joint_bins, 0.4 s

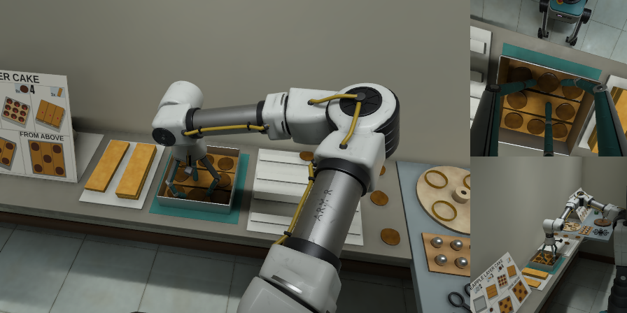R joints 109 27 -111 113 97 -73 10, 531 -30 832, -4 0 -100, 30 95 -1, 60, tips 0 -37 200, 31 18 200, -31 18 200. Torso joints 278. Base. Camera 8 -210 1610, 64 9 -77, 11 -99 -2

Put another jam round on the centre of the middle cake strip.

144 140 135 130 146 117 119 96 128 126 128 131 129 128 126 130 128 127 128 128 128
